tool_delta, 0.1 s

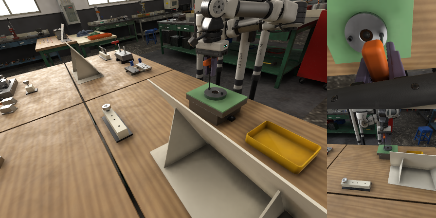R 160 257 610, 0 100 0, -66 0 76, 17. Base. Camera 429, -6 56 83, 99 11 0

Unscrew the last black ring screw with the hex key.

R500500503500500485483 B500500500
